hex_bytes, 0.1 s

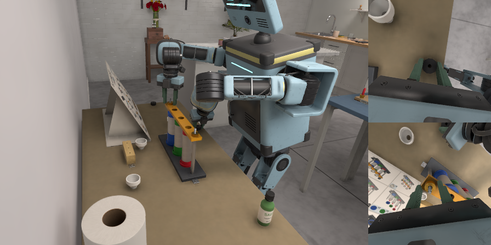R -47 426 1065, 0 100 0, 92 0 -38, 39. L 99 602 1165, -12 90 42, 96 0 28, 33. Base. Camera 1513, 2 45 89, 100 -4 0

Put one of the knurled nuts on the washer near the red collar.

8447C875F7FC8048487648477F97708248017B2CAC800800800
